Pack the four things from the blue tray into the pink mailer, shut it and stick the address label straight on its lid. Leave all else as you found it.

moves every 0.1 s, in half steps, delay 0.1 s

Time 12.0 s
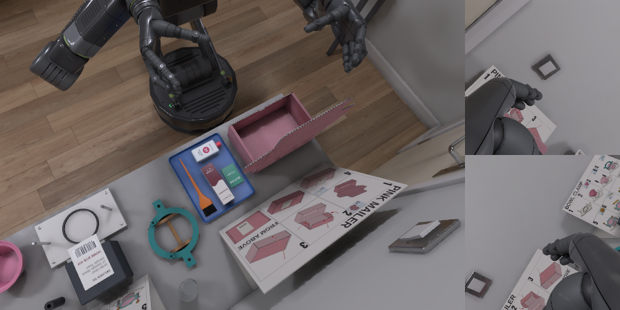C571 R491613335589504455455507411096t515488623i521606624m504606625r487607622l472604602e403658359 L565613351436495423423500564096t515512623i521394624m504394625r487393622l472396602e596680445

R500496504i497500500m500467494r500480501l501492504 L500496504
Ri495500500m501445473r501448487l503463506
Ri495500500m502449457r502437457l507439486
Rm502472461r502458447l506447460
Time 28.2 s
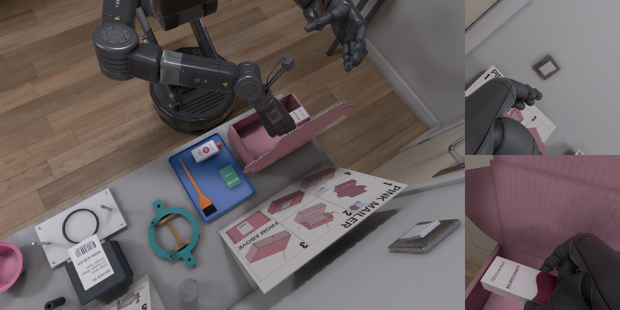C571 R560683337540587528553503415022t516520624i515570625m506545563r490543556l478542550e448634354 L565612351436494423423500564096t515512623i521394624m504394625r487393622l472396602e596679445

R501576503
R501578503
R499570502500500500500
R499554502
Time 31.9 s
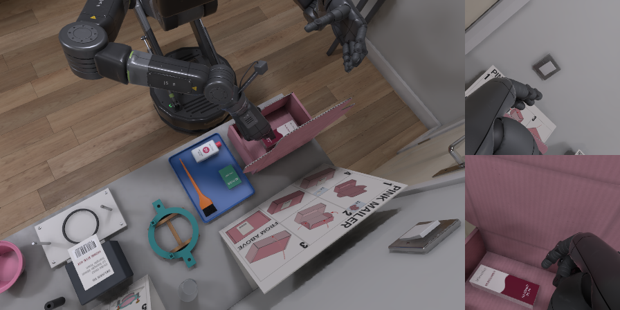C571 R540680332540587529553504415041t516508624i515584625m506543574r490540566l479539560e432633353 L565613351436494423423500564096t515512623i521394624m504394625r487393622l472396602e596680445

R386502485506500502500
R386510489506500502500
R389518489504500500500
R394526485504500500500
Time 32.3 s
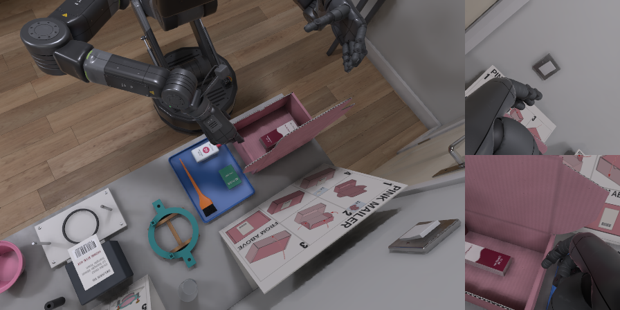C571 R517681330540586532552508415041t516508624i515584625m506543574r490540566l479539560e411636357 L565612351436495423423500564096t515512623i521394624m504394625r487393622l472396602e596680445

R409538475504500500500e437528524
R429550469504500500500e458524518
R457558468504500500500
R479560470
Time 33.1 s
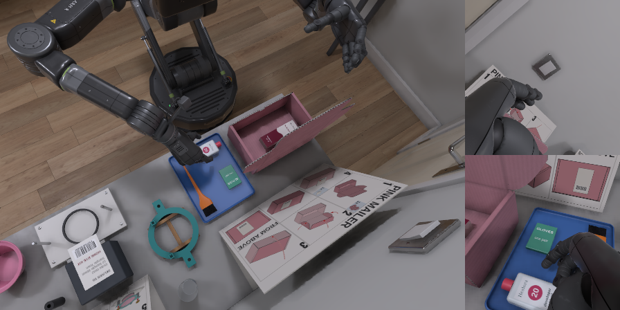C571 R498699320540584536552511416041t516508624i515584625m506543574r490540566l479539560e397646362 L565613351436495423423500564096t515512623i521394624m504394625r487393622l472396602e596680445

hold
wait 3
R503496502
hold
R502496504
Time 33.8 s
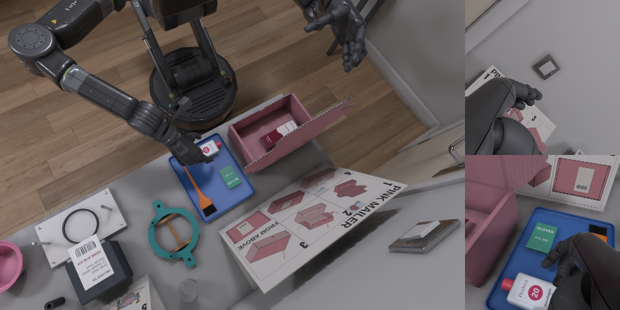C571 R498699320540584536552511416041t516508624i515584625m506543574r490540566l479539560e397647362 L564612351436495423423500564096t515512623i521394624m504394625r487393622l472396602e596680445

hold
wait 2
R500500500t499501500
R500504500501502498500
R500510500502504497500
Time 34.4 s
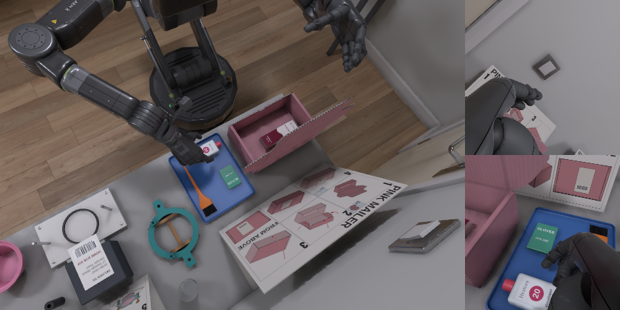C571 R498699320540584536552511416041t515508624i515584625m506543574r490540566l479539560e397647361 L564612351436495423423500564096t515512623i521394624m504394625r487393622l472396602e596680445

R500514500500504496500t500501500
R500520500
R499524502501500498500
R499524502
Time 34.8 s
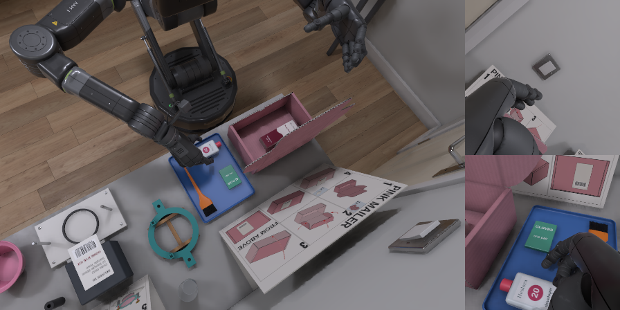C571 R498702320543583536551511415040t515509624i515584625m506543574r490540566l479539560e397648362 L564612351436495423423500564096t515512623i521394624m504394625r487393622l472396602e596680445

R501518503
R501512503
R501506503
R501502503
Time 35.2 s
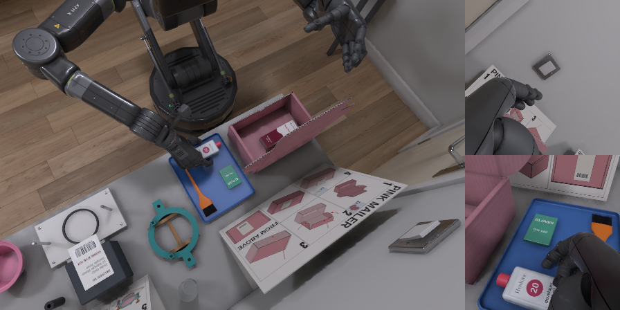C571 R498707320543583536551511415039t515509624i515584625m506543574r490540566l479539560e397650361 L564612351436495423423500564096t515512623i521394624m504394625r487393622l472396602e596680445

hold
hold
hold
Rt500505500i500495500
R501498503
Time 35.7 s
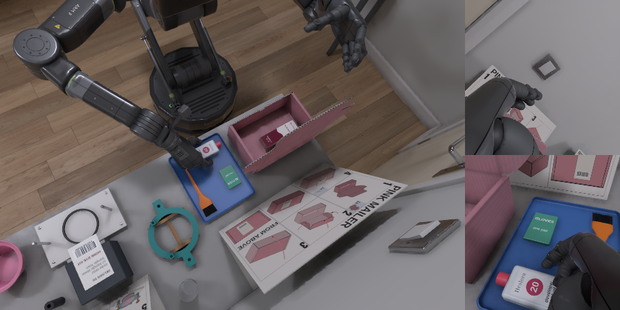C571 R498707320543583536551511415039t515509624i515584625m506543574r490540566l479539560e397650361 L564612351436495423423500564096t515512623i521394624m504394625r487393622l472396602e596680445

Ri500495500
Rt500504500i500495500
Ri500495500
Rt500504500i500495500
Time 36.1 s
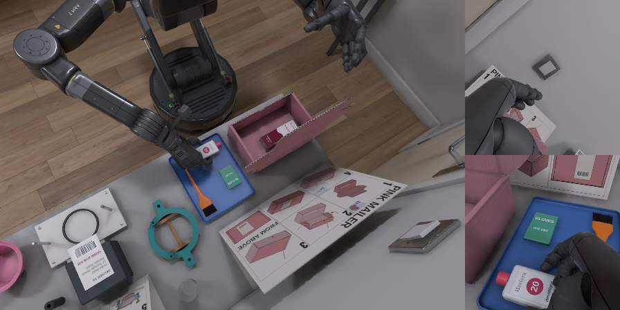C571 R498707320543583536551511415030t515515624i515577625m506543574r490540566l479539560e397650361 L564612351436495423423500564096t515512623i521394624m504394625r487393622l472396602e596680445

Rt500504500i500495500
Rt500501500i500499500
Rt501508499i501492499m500500499r500500499l500500499
Rt501515498i502484497m500500497r500500497l500500497
Rt502520496i503480495
Rm500500497r500500497l501500497
Rt502521496i502479495m500500497r500500497l501501498
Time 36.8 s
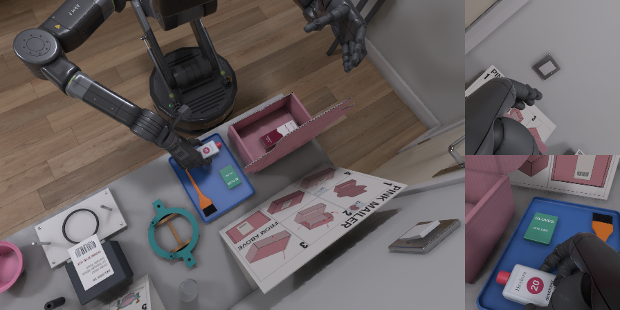C571 R498707320543583536551511415026t515518624i515574625m506543571r490540564l479539557e397650361 L564612351436495423423500564096t515512623i521394624m504394625r487393622l472396602e596680445

Rm500500497r500500497l501501498
Rm500500497r500500497l500500498
Rm500500497r500500497l500500498
hold
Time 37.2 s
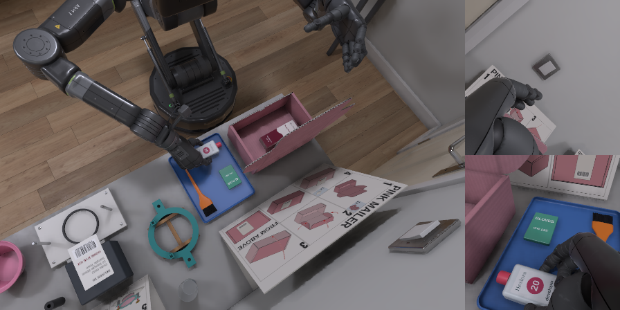C571 R498707320543583536551511415026t515518624i515573625m506544568r490540560l479540554e397650361 L564612351436495423423500564096t515512623i521394624m504394625r487393622l472396602e596680445

Rm500500497r500501498l500501498
R501494503
R501490503
R501478503m500501499r499501499l500501499
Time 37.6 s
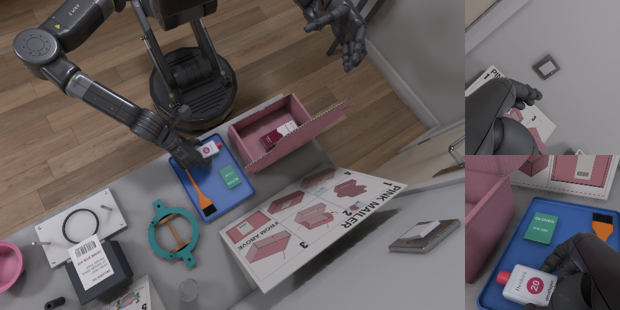C571 R498707320543583536551511415026t515518624i515573625m506544564r491541558l479541552e397650361 L564612351436495423423500564096t515512623i521394624m504394625r487393622l472396602e596680445

R500466504e496484502
R500446507e499476502
R506432513i503480495m500501499r500501499
R518418521
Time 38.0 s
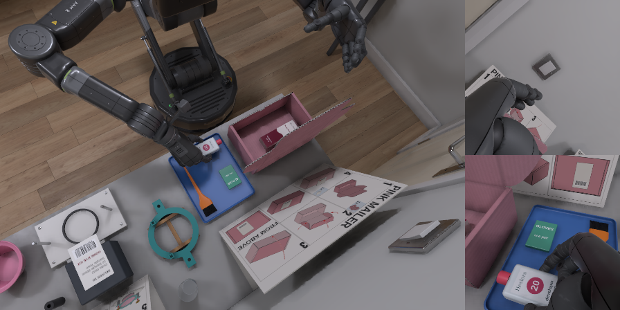C571 R498699320543583536551511415026t515518624i515573625m506545563r490542557l478542551e397647362 L564612351436495423423500564096t515512623i521394624m504394625r487393622l472396602e596680445

R532414528
R556424528
R574442528
R594464524e576468473
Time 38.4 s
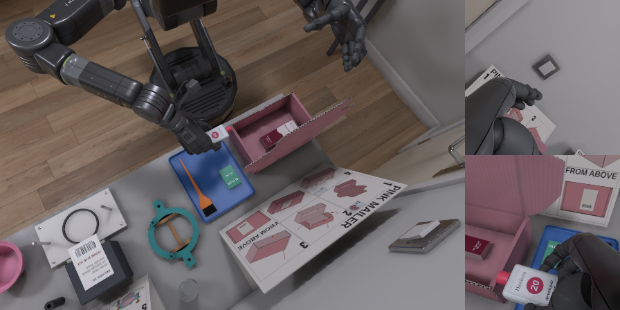C571 R507684325543583536551511415026t515518624i515573625m506545562r490542556l478542551e399642361 L564612351436495423423500564096t515512623i521394624m504394625r487393622l472396602e596680445

R604482519e588472473
R610490517498498499500e596478476
R611492519
R609496522
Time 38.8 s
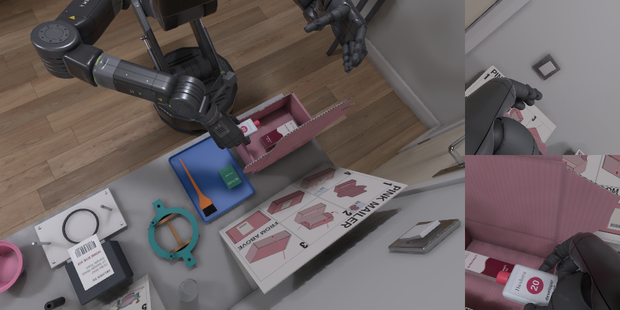C571 R528681328543583537552511415026t515518624i515573625m506545562r490542556l478542551e416636355 L565612351436495423423500564096t515512623i521394624m504394625r487393622l472396602e596679445

R607498525
R601500531e598492498
R593502533e589490505
R568502527
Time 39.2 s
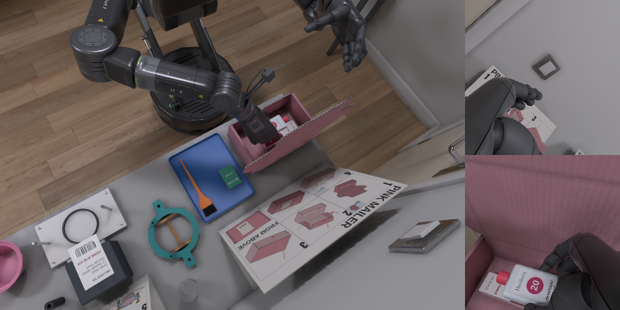C571 R550681333542583537552511415026t515518624i515573625m506545562r490542556l478542551e437635353 L565612351436494423423500564096t515512623i521394624m504394625r487393622l472396602e596680445

R545502519500500500500
R520500510
hold
hold
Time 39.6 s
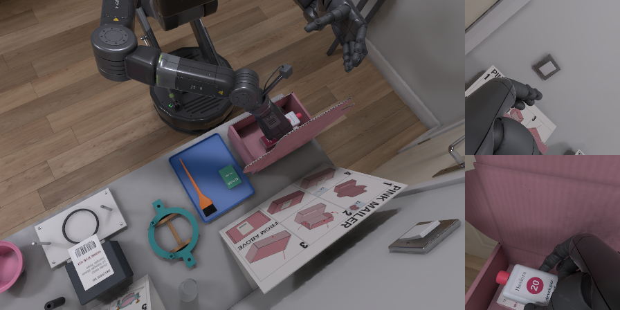C571 R559682336542583537552511415026t515518624i515573625m506545562r490542556l478542551e447634354 L565612351436494423423500564096t515512623i521394624m504394625r487393622l472396602e596680445

hold
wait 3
R496498500
hold
hold
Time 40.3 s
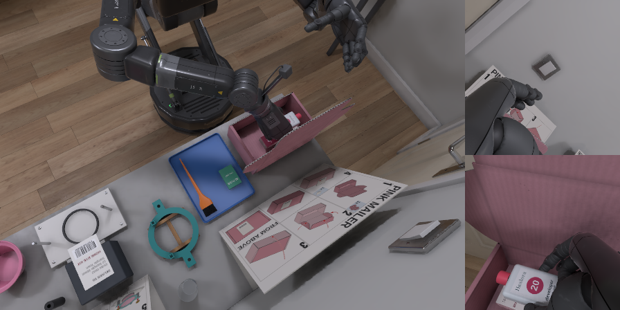C571 R558682336542583537552511415026t515518624i515573625m506545562r490542556l478542551e447634354 L565612351436494423423500564096t515512623i521394624m504394625r487393622l472396602e596680445

hold
R501510503
R501526503
R501548503
R502558504
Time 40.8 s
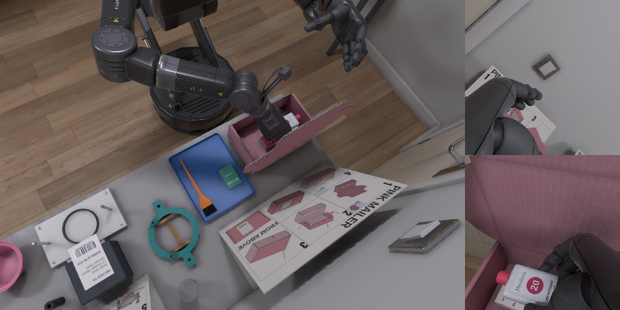C571 R558685336542583537552511415026t515518624i515573625m506545562r490542556l478542551e447636353 L565612351436494423423500564096t515512623i521394624m504394625r487393622l472396602e596680445

R502560504e511524498
R501550503
R499538502
R498528503
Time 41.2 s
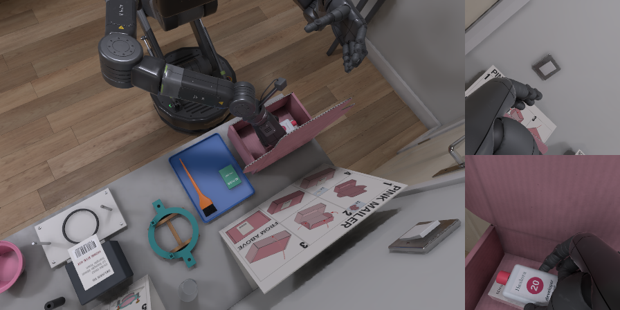C571 R559697336542583537552511415026t515518624i515573625m506545562r490542556l478542551e448640353 L565613351436495423423500564096t515512623i521394624m504394625r487393622l472396602e596680445

R499516502
R499508502
R499502502
hold
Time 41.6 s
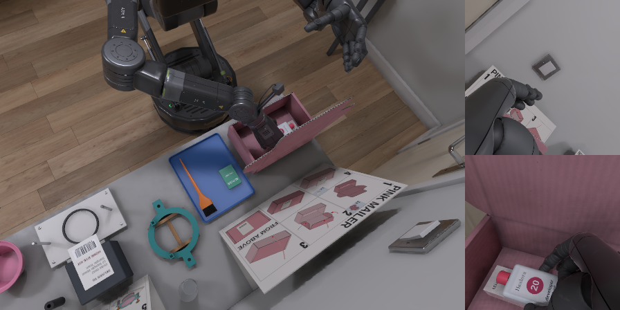C571 R559701336542583537552511415026t515518624i515573625m506545562r490542556l478542551e449643352 L565612351436494423423500564096t515512623i521394624m504394625r487393622l472396602e596680445

hold
Rt502516497i501485497
Rt500505499i500495499
Rt500499500i500501500
Rt500499500
Rt500498500i500502500
Rt500498500i500502500
Rt500495500i500506500m500499502r500499501l500499501
Rt500495500i500507500m500499505r500497503l500498504
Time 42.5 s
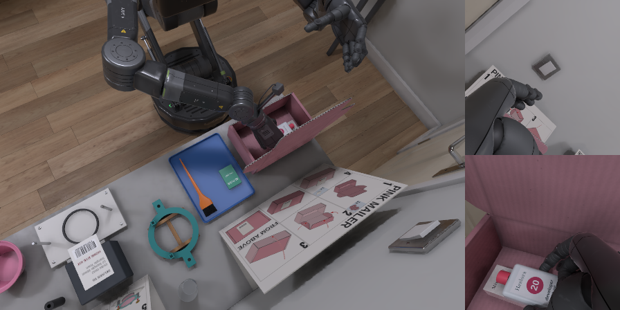C571 R559701336542583537552511415031t515515624i515576625m506545562r490542556l478542551e449643352 L565613351436494423423500564096t515512623i521394624m504394625r487393622l472396602e596680445

Rm500499506r500499506l500499503
Rm500500506r500499505l501499505
Rm500500506l501499504
Rm500500505r500500502l501499504
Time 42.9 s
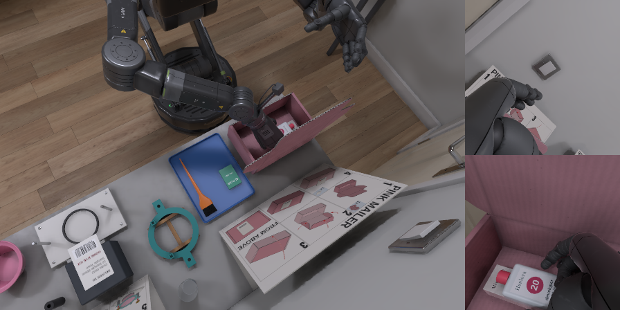C571 R559701336542583537552511415038t515510624i515583625m506544569r490540562l478540555e449643352 L565612351436494423423500564096t515512623i521394624m504394625r487393622l472396602e596680445

R499496502r500500502l500500502
R499492502m500500502r500500502l500500502
R497484501r500500502
R493462500r500500502
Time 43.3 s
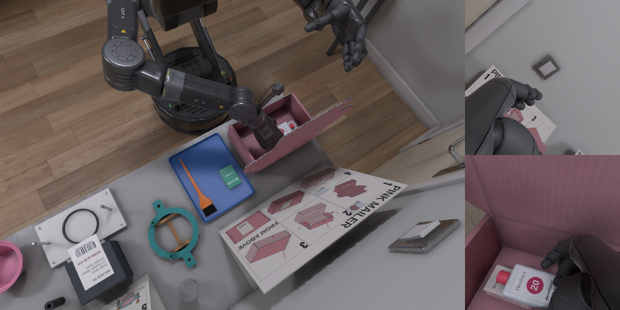C571 R559701336542583537552511415039t515510624i515583625m506544574r490540564l479539559e449643352 L565612351436494423423500564096t515512623i521394624m504394625r487393622l472396602e596680445

R487440499
R478426498499506502500e478456505
R465424495500514504500
R455438493500524507500
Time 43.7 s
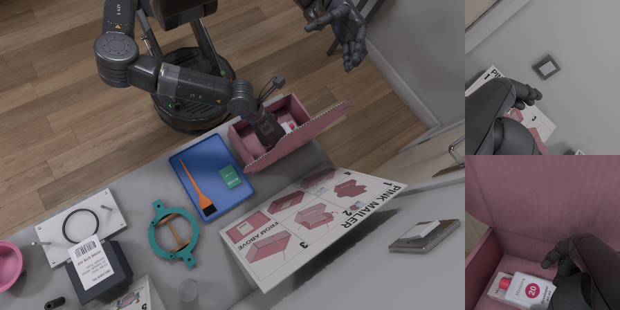C571 R557691336543583536551511415039t515510624i515583625m506544574r490540566l479539560e446638353 L565612351436494423423500564096t515512623i521394624m504394625r487393622l472396602e596680445

R449462491499530509500
R455478493499528509500
R464486494500524507500
R470490495500520507500
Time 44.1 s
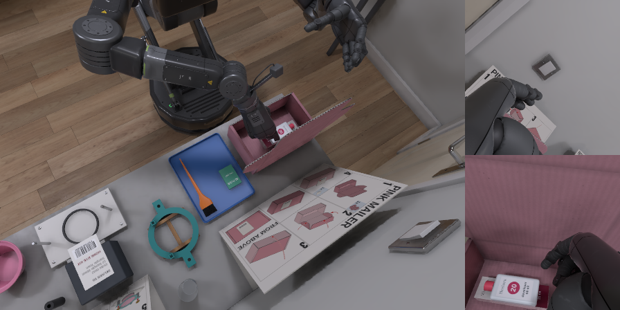C571 R548682334544585527534513407039t515510624i515583625m506544574r490540566l479539560e439628355 L565612351436494423423500564096t515512623i521394624m504394625r487393622l472396602e596680445

R469490497498520506500
R460486496500526507500e489472510
R453484492499532509500
R459486493499528509500
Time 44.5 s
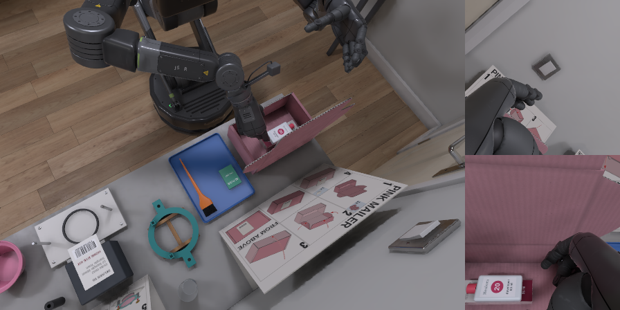C571 R541680332544587520518514403039t515510624i515583625m506544574r490540566l479539560e436624356 L565613351436494423423500564096t515512623i521394624m504394625r487393622l472396602e596680445

R472490499500518507500
R486494500501510503500
hold
hold
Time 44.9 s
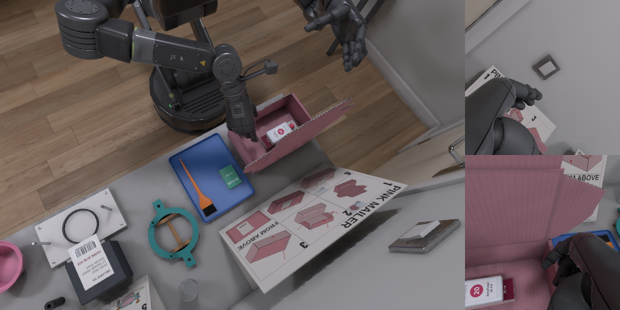C571 R535678331543589514502514401039t515510624i515583625m506544574r490540566l479539560e435621357 L565612351436494423423500564096t515512623i521394624m504394625r487393622l472396602e596680445

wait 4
R501498503
hold
hold
hold
Ri500501500
Rt500495501i500507501
Rt500487500i500515500
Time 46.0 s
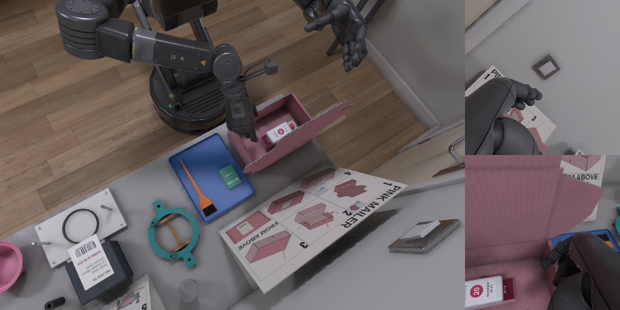C571 R535678331543589514502514401039t515510624i515583625m506544574r490540566l479539560e435621357 L565612351436494423423500564096t515512623i521394624m504394625r487393622l472396602e596680445

Rt500481499i500519498
Rt500483498i500515498
hold
hold
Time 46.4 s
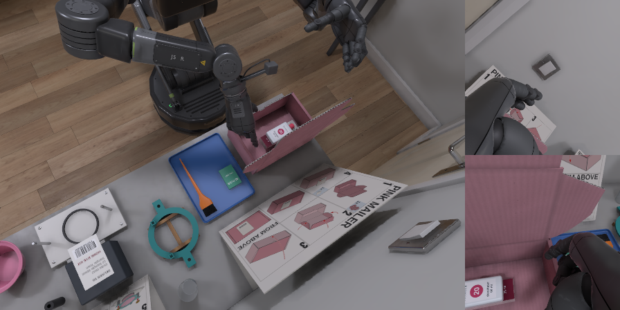C571 R535678331543589514502514401067t515491624i515604624m506544574r490540566l479539560e435621357 L565612351436494423423500564096t515512623i521394624m504394625r487393622l472396602e596680445

hold
hold
R492498497499506502500t500505501i500495501
R485496490499512502500t500511501i500489501
R475496484496522502500t500513501i500488501
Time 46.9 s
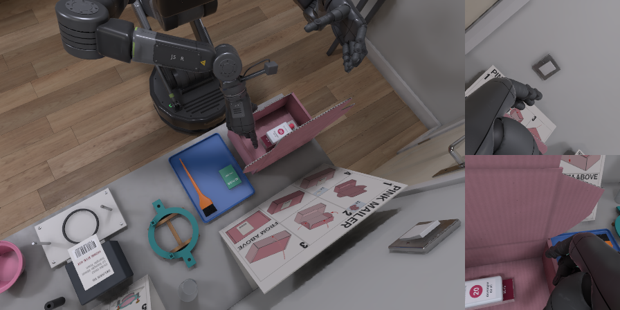C571 R534679331543589513501514401069t515489623i515602625m506544574r490540566l479539560e435620357 L565612351436494423423500564096t515512623i521394624m504394625r487393622l472396602e596680445

R465496478496532502500t500511499i500492499
R458498473496538502500t500511493i500492490
R455498469496540502500t500508492i500493489e501488506
R455498469495540504500t500504494i500497492e506486506
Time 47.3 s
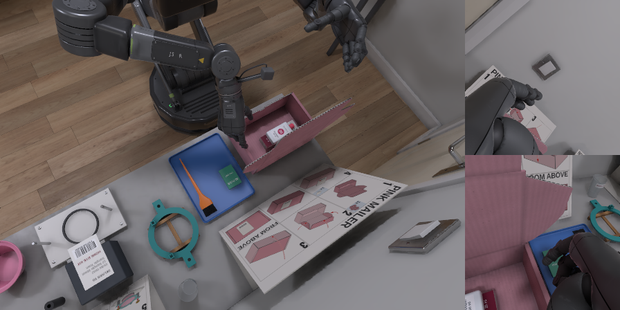C571 R528678326543590502480512403046t515505623i515587624m506544574r490540566l479539560e434619358 L565612351436494423423500564096t515512623i521394624m504394625r487393622l472396602e596680445

R459498472493540503500t500503494i500499496e511490505
R460502470493540503500t500505498i500496500m500500499r500500499l500500499e516498501
R464510468495540504500t500501496i500499498m500499500r500501500l501500500e522502499
R470518462495540504500l501500500e530506498
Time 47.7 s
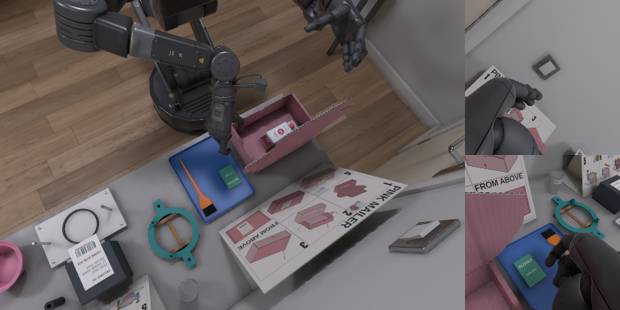C571 R519679319540591487454508412037t515511614i515582615m506544574r490540566l479539560e435617359 L565613351436495423423500564096t515512623i521394624m504394625r487393622l472396602e596680445

R477532462495540504500r500500501e539516494
R485540460495540504500e548524492
R492548460496538502500
R503564466496532502500e555560485
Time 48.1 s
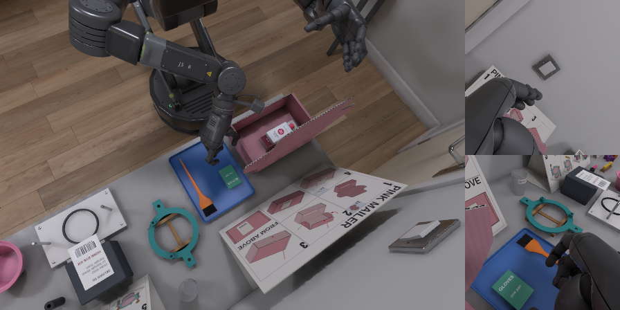C571 R514685310532591474430504428037t516511612i515583613m506543574r490540566l479539560e442620358 L565612351436494423423500564096t515512623i521394624m504394625r487393622l472396602e596679445

R513576473496526502500
R520576480497518501500
R520564487497510501500
R513544494497504501500
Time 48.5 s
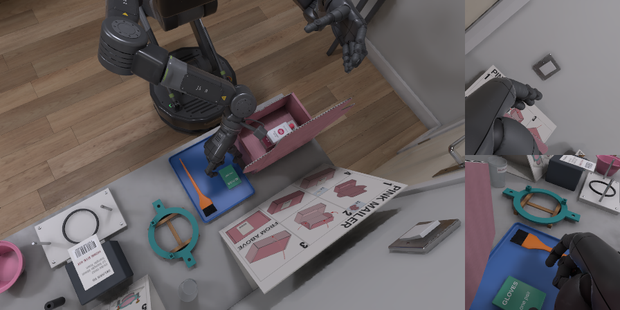C571 R515699303525591467418502443037t516511612i515583613m506543574r490540567l479539560e453631355 L565613351436495423423500564096t515512623i521394624m504394625r487393622l472396602e596680445

R507526497
R503510499
hold
hold
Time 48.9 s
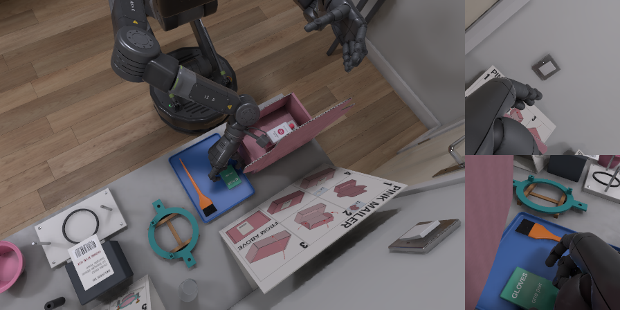C571 R517707302524591466417501444037t516511612i515583613m506543574r490540567l479539560e457636355 L565612351436494423423500564096t515512623i521394624m504394625r487393622l472396602e596680445

hold
hold
hold
R498496499
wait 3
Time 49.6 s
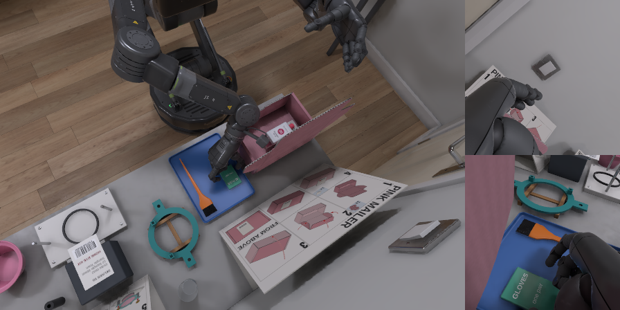C571 R517706302524591465417501444037t516511612i515583613m506543574r490540567l479539560e457636355 L565612351436494423423500564096t515512623i521394624m504394625r487393622l472396602e596680445

R499500502
R499504502500498500500
R500508500500496500500
R498510499500496500500
R498510499e499516497
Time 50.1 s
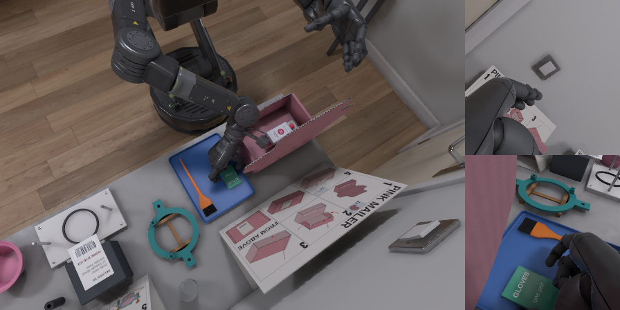C571 R518708302525591466418501443037t516511612i515583613m506543574r490540567l479539560e457637355 L565612351436494423423500564096t515512623i521394624m504394625r487393622l472396602e596680445

R499510502e498522496
R499510502e498522496
R499510502
R499510502
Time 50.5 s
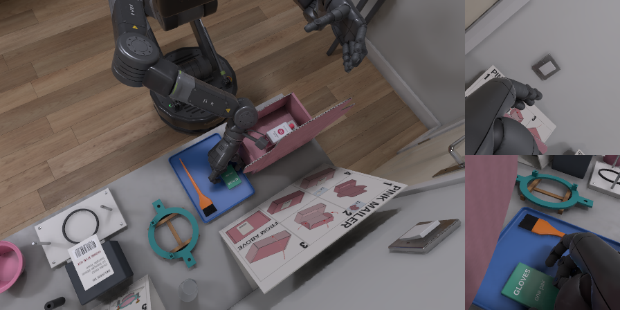C571 R518710301525591466418501443037t516511612i515583613m506543574r490540567l479539560e456640354 L565613351436494423423500564096t515512623i521394624m504394625r487393622l472396602e596680445

R499508502
R499496502
R499496502t499500501
hold
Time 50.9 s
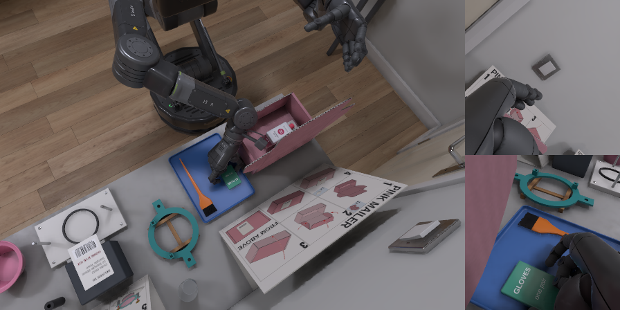C571 R518711301525591466418501443037t516511612i515583613m506543574r490540567l479539560e456641354 L565612351436494423423500564096t515512623i521394624m504394625r487393622l472396602e596680445

hold
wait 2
Rt500502497i500498497
R499500502t501505494i501495494
R500504500i501495495
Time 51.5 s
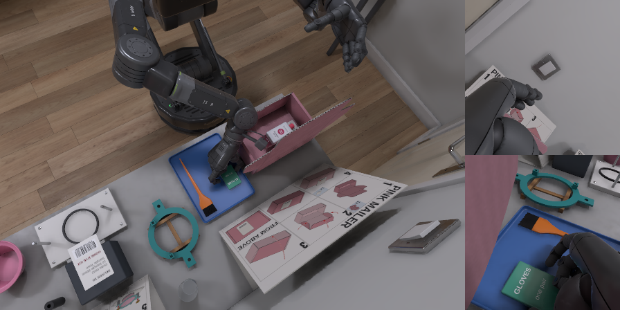C571 R518711301525591466418501443036t515512612i515582613m506543574r490540567l479539560e456641354 L565612351436494423423500564096t515512623i521394624m504394625r487393622l472396602e596680445

R499506497t501504496i501495497
R499506497t500504499i500496500
R498504499t500505499i500495500
R500504500t500502500i500499500r500500499
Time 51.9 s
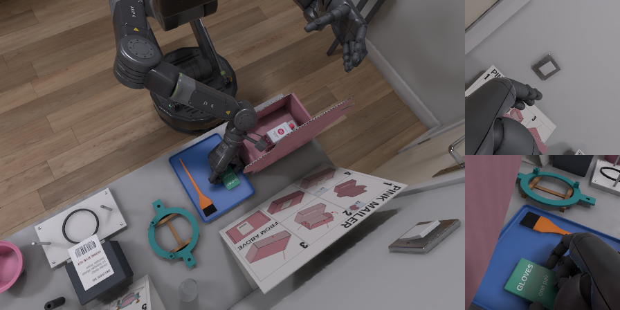C571 R518712301525591466418501443027t516517607i516576607m506543574r490540567l479539560e456642354 L565612351436494423423500564096t515512623i521394624m504394625r487393622l472396602e596680445

Rt500504500i501497499m500500498r500500497l500500498
Rt500504499m500500497l500500497
Rt500505499i501495499m500500497r500500497
Rm500500497r500500497l500500497
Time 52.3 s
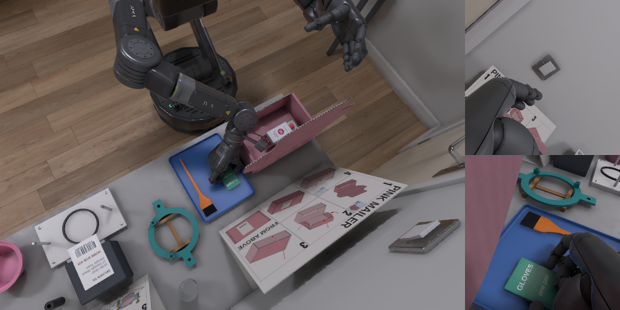C571 R518712301525591466418501442026t517518607i517576607m506543572r490540564l479539558e456642354 L565612351436494423423500564096t515512623i521394624m504394625r487393622l472396602e596680445

hold
R499498502m500500497r500500497l500500498
Rm500500497r500500497l500501498
R497492501
